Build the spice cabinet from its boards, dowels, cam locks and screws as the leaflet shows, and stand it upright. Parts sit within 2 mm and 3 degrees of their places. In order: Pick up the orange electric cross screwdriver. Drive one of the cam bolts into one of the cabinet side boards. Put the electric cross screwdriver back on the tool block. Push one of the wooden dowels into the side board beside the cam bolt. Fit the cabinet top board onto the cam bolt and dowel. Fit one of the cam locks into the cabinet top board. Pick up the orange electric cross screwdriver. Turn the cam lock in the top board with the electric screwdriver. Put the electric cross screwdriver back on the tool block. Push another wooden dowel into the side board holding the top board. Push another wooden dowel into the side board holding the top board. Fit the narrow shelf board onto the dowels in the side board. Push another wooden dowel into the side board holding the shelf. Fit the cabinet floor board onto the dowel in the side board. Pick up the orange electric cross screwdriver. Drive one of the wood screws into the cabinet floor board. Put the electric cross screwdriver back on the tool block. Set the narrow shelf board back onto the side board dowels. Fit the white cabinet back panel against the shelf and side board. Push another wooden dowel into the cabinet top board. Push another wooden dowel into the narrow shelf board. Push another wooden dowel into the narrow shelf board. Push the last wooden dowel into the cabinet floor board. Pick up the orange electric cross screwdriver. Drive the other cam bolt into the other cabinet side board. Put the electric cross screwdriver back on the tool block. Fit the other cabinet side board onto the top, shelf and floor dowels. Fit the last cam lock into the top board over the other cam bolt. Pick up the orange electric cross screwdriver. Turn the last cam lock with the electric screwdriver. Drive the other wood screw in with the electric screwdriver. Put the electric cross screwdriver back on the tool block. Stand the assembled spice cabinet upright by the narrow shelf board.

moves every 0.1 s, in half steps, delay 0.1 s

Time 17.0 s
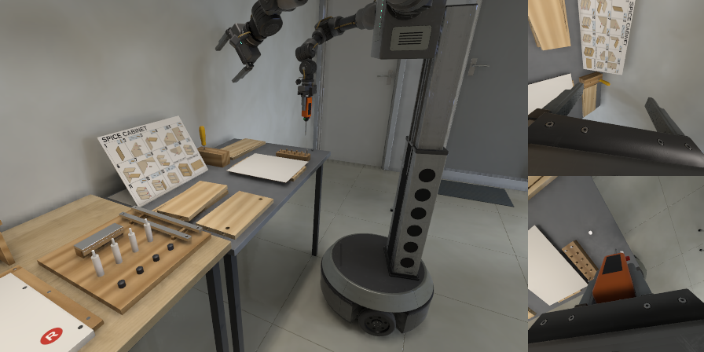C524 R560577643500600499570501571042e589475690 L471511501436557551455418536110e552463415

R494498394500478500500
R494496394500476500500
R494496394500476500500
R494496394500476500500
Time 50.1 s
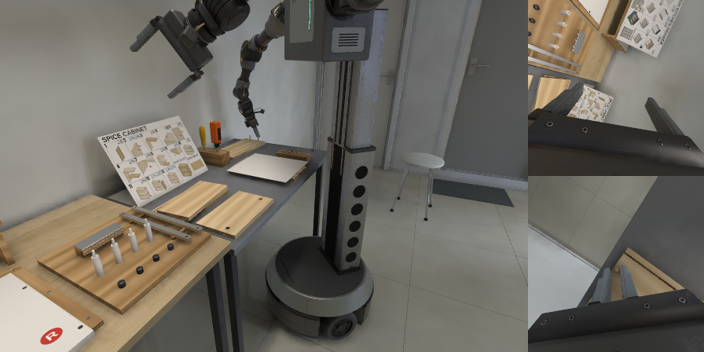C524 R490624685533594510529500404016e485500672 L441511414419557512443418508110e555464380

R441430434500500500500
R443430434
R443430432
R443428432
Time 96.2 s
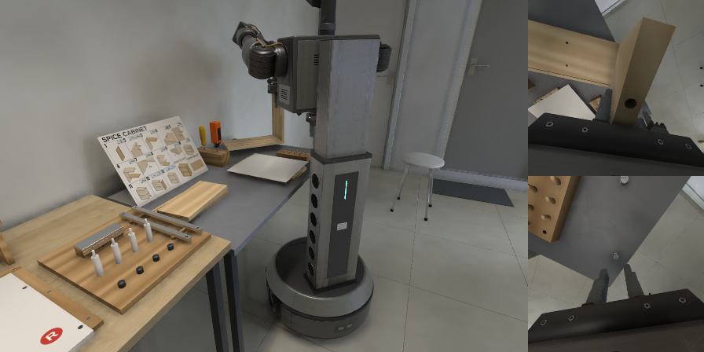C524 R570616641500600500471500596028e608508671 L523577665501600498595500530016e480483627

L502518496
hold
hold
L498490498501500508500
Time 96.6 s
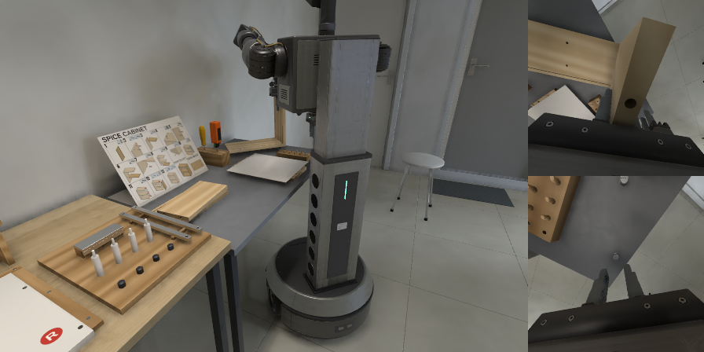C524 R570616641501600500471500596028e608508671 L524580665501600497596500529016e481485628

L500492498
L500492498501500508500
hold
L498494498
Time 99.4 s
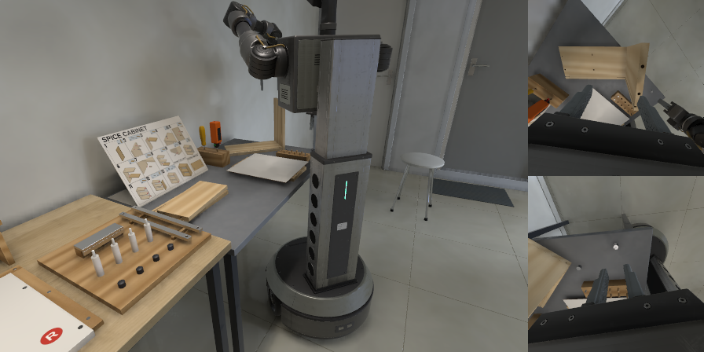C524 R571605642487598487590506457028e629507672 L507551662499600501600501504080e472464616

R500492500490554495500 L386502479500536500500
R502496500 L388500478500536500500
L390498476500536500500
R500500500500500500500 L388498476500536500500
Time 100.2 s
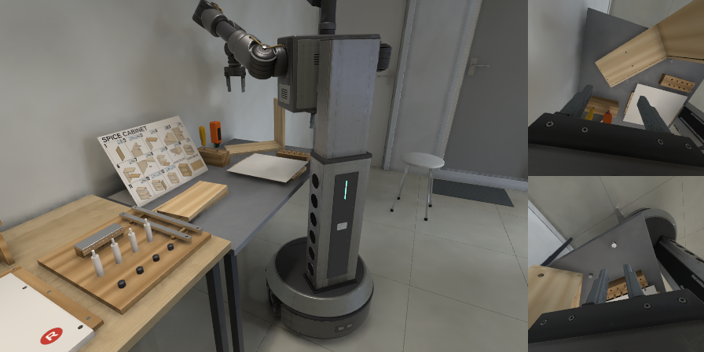C524 R571603642486598485573500431028e632507672 L460551653501600501588500453080e442463596

L404532481500536500500e456532473
L425564486500536500500e459552489
L451594492500536502500e462570503
L476606496500536502500e467584511
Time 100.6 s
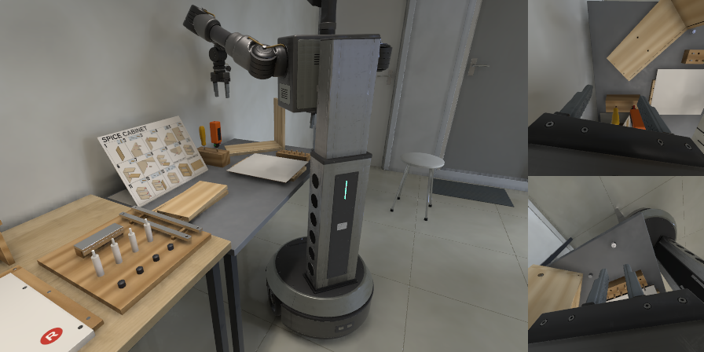C524 R571603642486598485573500432028e632507672 L441560650501600501573500432080e432470590

L488614497500536502500e475584516
L492612497500536500500e481584515
L492612499500536500500e487580515
L492614499502536500500e489588513
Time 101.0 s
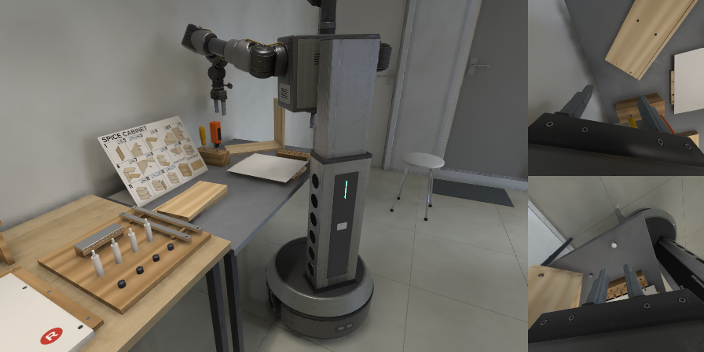C524 R571603642486598485573500432028e632507672 L439583649501600500553500415080e427487593

L492614499502534500500e495580512
L492612497500534500500e501572514
L496576498500524500500
hold
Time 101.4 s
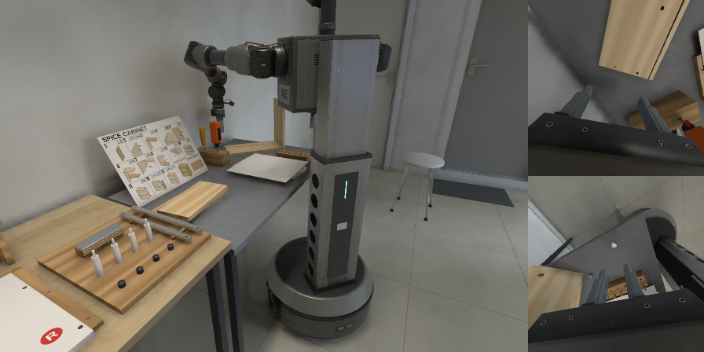C524 R571603642486598485573500432028e632507672 L437607649501600500531499405080e426503597

L500500502502502502500
hold
hold
L500500500
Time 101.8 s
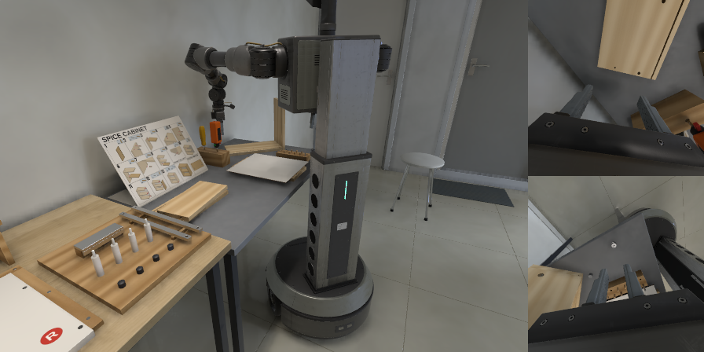C524 R571603642486598485573500432028e632507672 L437608649500600501528500404080e427506597

hold
hold
R500500500 L500500504
L500500506
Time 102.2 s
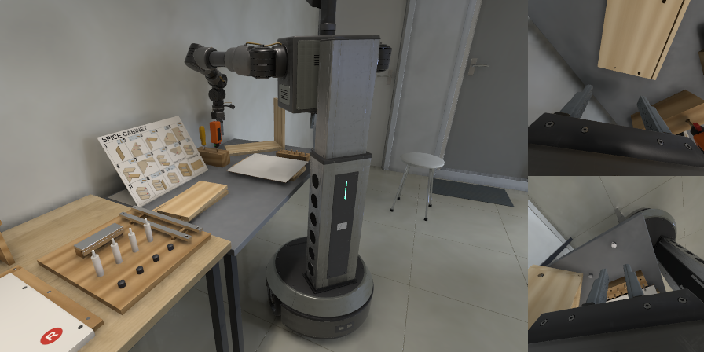C524 R571603642486598485573500432028e632507672 L437608649501600501529500404080e427506597

L500500506
hold
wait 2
R500502500 L500502498
R500512500e498510500 L500514500e500514500
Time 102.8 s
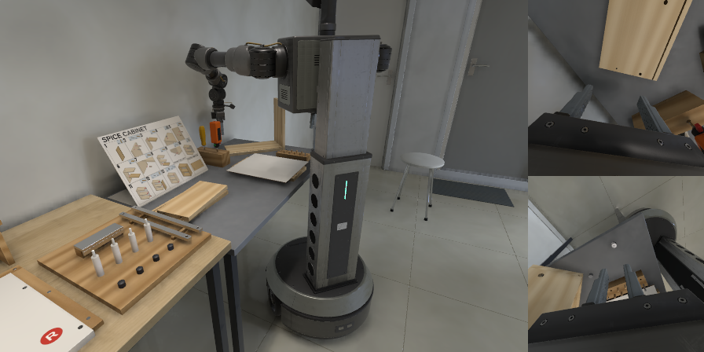C524 R571603642486598485573500432028e632507672 L437608650501600501529500404080e427506598

R500530500e498526500 L500530500e500530500
R500546500e500544500 L500546500e500546500
R500554500e500554500 L500554500e500552500
R500558500e500558500 L500558500e500556500
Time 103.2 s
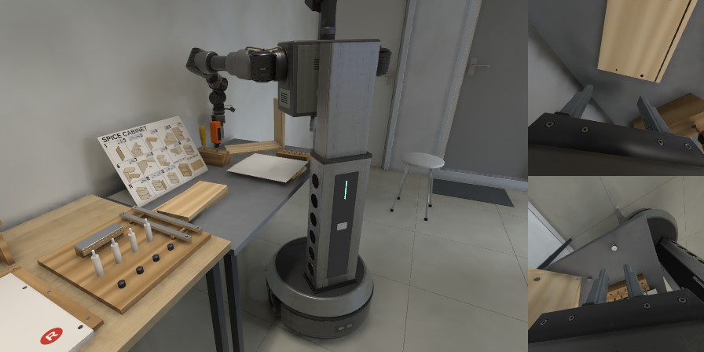C524 R571609642486598485573500432028e632513672 L437614650501600501529500404080e427511598

R500554500e500554500 L500554500e500552500
R500546500e500546500 L500546500e500548500
R500536500e500536500 L500536500e498538498
R500520500e502520500 L500518500e496524496
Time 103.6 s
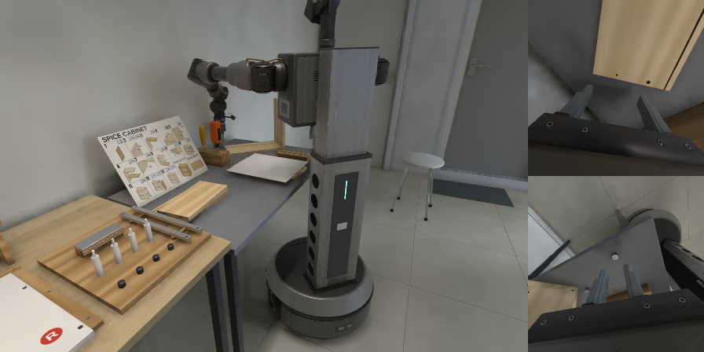C524 R571620642486598485573500432028e632524672 L437625650501600500528500404080e427522598

Le496508496
hold
hold
L502502500
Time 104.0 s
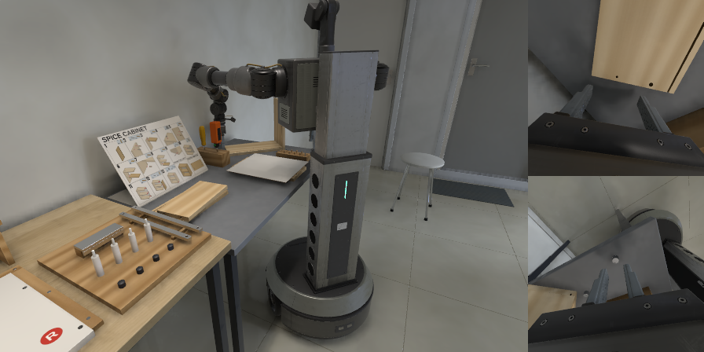C524 R571623642486598485573500432028e632526672 L437627650501600501529501404080e427525598

R500500500
R500500500
hold
R498508498
R496518496498500500500
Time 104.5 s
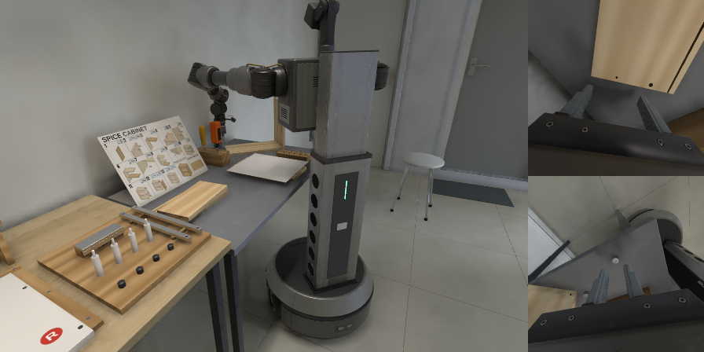C524 R571623642486598485573500432028e632526672 L437628650501600501529500404080e427525598

R496526496
R498526496
R498518498
R500508498
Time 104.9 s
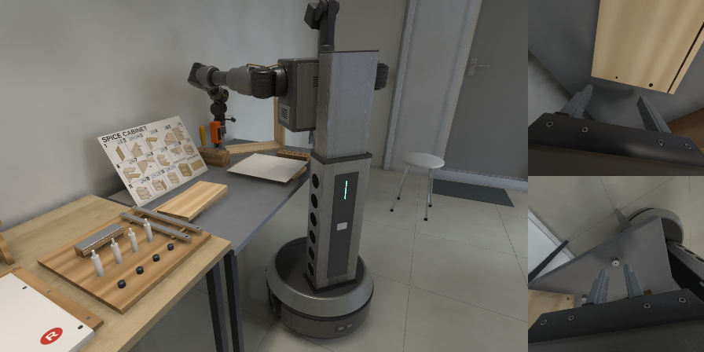C524 R570627641486598484573500432028e631530672 L437628650501600501529500404080e427526598

hold
hold
R498510500
R498522498502500500500
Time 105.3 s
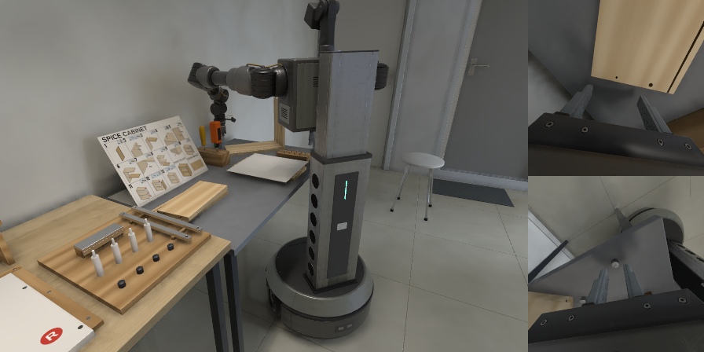C524 R570628641486598484573500432028e630531672 L437628650501600501529500404080e427526598

R498528494
R498526494502500500472
R498516498
hold
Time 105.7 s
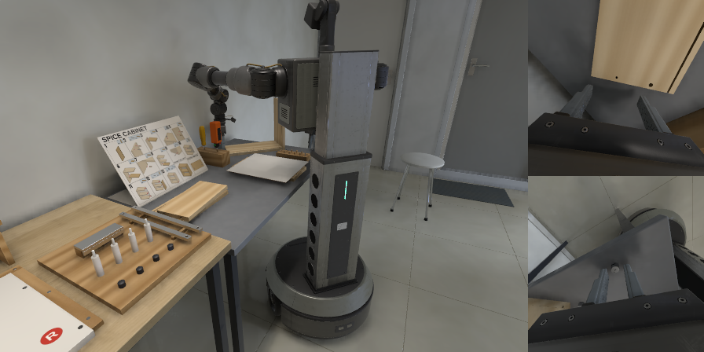C524 R569633641486598485573500432028e629535672 L437628650501600501529500404080e427526598

hold
hold
hold
R500496500
R502480502
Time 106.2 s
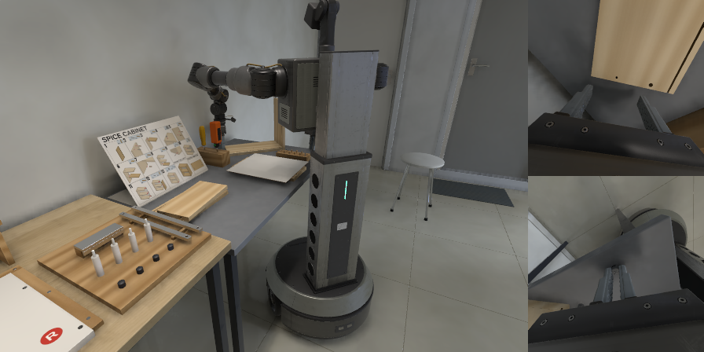C524 R569634641486598485573500432012e629536672 L437628650501600501529500404080e427526598

R504462506
R507454508
R509456511498506500500
R517466537492530507500e564474495
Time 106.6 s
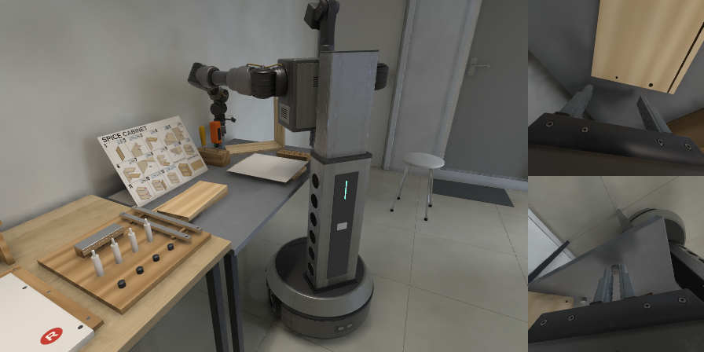C524 R570628641486598486573501432012e630531672 L437628650501600501529500404080e427526598

R525476564485556513500 L500500500
R532484580477570516500
R532486582475572516500
R530484582473570516500
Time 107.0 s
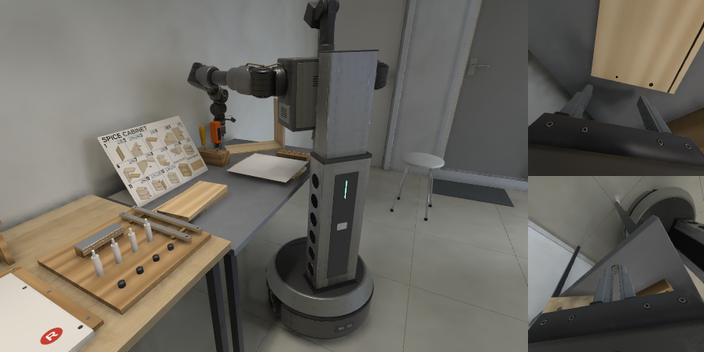C524 R575622653474595483546497411012e648529670 L437628650501600501529500404080e427525598

R528482582469570516500
R518482585465568515500
R505486586463566513500e531518486
R476490580461564513500e500522500
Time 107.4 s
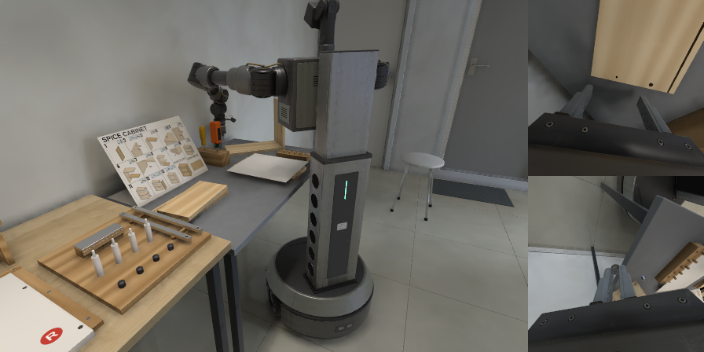C524 R580618670454587481499478402012e666533663 L437628650501600501529500404080e427525598

R451494574457562513500
R435494571453560514500
R433496569451558514500
R433496569449558514500
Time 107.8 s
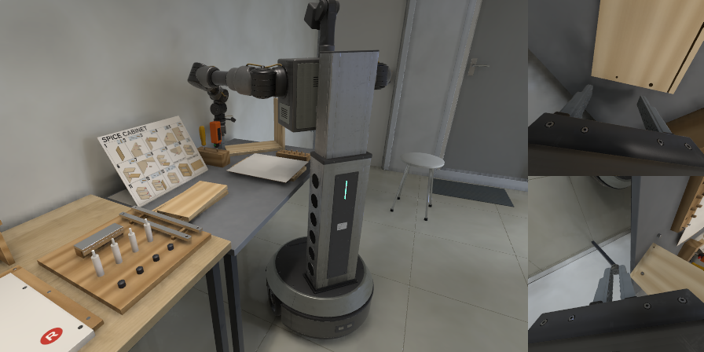C524 R572617686438576479463448423012e662539664 L437628650501600501529500404080e427526598

R435496567447554514500
R433494569443550514500
R433496563441548513500
R432508527439544513500
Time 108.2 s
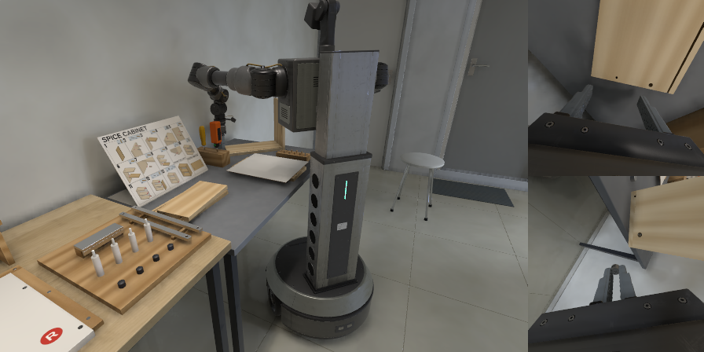C524 R559616700423561479447422467012e650550667 L437628650500600501529500404080e427526598

R431520487437542513500
R438528453435538513500e496582470
R447528434433536513500
R452528427431532515500e508606447
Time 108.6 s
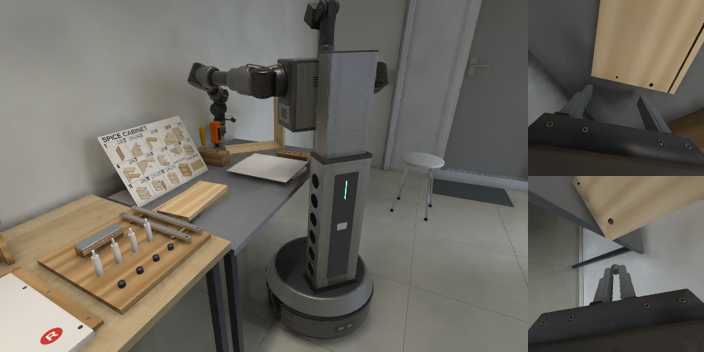C524 R545619700412544480452415522012e642564664 L437628650501600501529500404080e427526598

R452530425429528515500e491620432
R452528427429524515500e472618424
R455526431433520513500e460608421
R458516455459512509500e458572445
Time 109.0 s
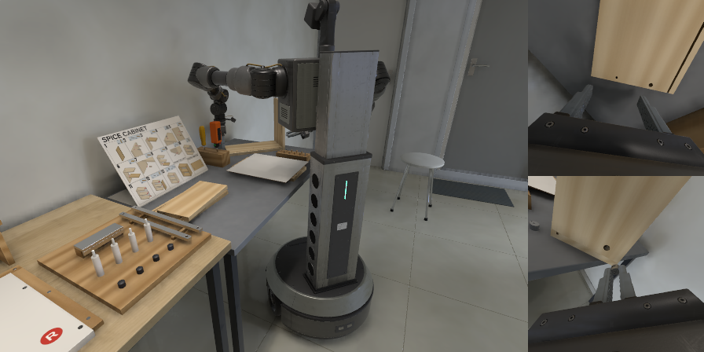C524 R535625685405525482470435570012e641587651 L437628650501600501529500404080e427525598

R464506477484504503500e462536473
R477500492
hold
R500500500500500500500
